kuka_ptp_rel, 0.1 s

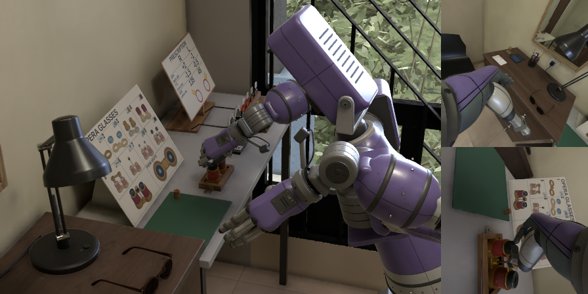R joints 102 87 -92 126 34 -44 18, 489 -362 68, 34 -44 -83, 82 57 3, 0, tips 17 37 105, 19 57 106, 6 43 69, -10 40 62. L joints 102 138 -36 133 123 -62 80, 296 363 382, 48 -57 -67, -62 -76 20, 96, tips 15 12 123, 21 -106 124, 4 -106 125, -13 -107 122. Torso joints 409. Base. Camera 162 1536 1169, 14 -87 -48, -99 -14 -2

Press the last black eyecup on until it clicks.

R: PTP_REL {A1 0.69, A2 0.82, A3 0.99, A4 2.28, A5 1.21, A6 -1.95, A7 -0.30}
R: GRIP(27.3)
R: SET_thumb({thumb_x -0.1, thumb_y -6.5, thumb_z -0.3})
R: SET_index({index_x -1.5, index_y 9.0, index_z -1.6})
R: SET_ring({ring_x 0.1, ring_y 0.0, ring_z 2.2})
L: PTP_REL {A1 0.17, A2 0.08, A3 -0.10, A4 0.00, A5 0.07, A6 -0.07, A7 -0.13}
